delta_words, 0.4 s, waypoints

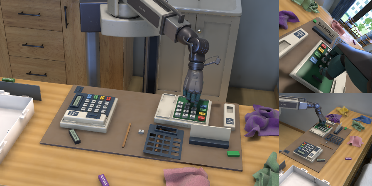R 263 953 1420, 3 99 13, -18 14 -97, 10, tips 15 27 122, 15 68 123, 6 36 87, -8 31 78, -18 32 70. Base. Camera 1025, 2 54 84, 100 -3 0

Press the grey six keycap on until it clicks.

R right 1 down 4 close 1t500500500i500500500m500500500r500500500l500500500 B500500500
